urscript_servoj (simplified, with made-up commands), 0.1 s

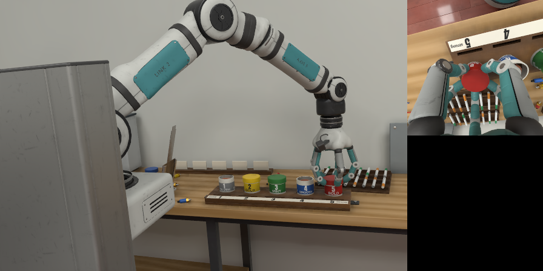R joints 39 47 77 0 56 -64, 560 -406 65, 0 0 -100, 91 42 1, 47, tips 0 -32 146, 31 -10 146, 19 26 146, -18 25 145, -30 -10 145. Torso joints 683. Base. Camera -591 -510 427, 91 38 -18, 37 -92 -9
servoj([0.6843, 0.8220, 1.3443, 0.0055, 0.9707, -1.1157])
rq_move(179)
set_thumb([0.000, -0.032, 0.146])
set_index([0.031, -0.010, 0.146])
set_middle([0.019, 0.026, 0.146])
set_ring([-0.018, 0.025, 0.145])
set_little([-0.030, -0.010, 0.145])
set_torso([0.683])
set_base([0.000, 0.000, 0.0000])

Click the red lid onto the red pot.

servoj([0.6824, 0.8407, 1.3375, 0.0024, 0.9644, -1.1163])
rq_move(204)
set_thumb([0.000, 0.002, 0.124])
set_index([-0.014, 0.004, 0.111])
set_middle([-0.008, -0.011, 0.112])
set_ring([0.009, -0.010, 0.112])
set_little([0.014, 0.003, 0.112])
set_base([0.000, 0.000, 0.0001])
